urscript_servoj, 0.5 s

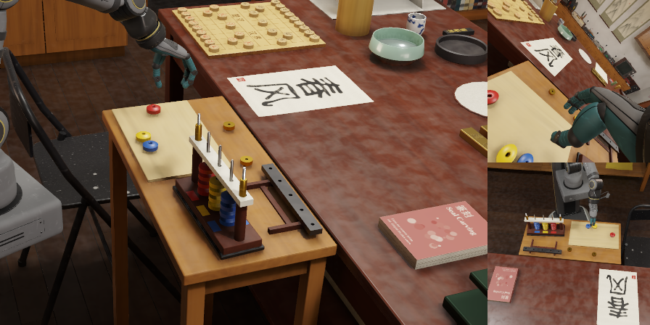R joints -6 8 -1 109 -30 35 51, 516 2 153, -3 1 -100, 91 -42 -3, 44, tips 13 11 104, 20 67 105, 6 67 105. Torso joints 461. Base. Camera -472 -1236 944, 60 60 -53, 74 -67 6
servoj([-0.1069, 0.1407, -0.0148, 1.9062, -0.5291, 0.6183, 0.8873])
rq_move(116)
set_thumb([0.013, 0.011, 0.104])
set_index([0.020, 0.067, 0.105])
set_middle([0.006, 0.067, 0.105])
set_torso([0.461])
set_base([0.000, 0.000, 0.0000])

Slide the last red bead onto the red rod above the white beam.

servoj([-0.4238, 0.4697, -0.0812, 1.6995, -0.7436, 0.6621, 1.3736])
set_index([0.020, 0.068, 0.105])
